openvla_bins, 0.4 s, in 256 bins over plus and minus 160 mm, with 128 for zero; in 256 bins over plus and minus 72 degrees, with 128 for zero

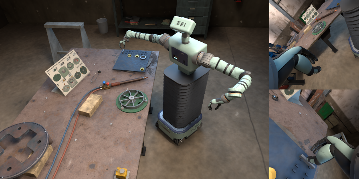R -144 -501 2448, 6 75 66, -97 -10 20, 20, tips 13 23 105, 17 55 105, 3 55 105. L 565 136 1467, 7 74 67, 98 9 -20, 19, tips 13 -24 104, 18 -56 106, 3 -55 105. Base. Camera 1361, -7 -74 -67

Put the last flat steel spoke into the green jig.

130 114 148 127 129 129 62 128 128 128 128 128 128 128 128 128 128 128 128 128 128 128 60 128 128 128 128 128 128 128 128 128 128 128 128
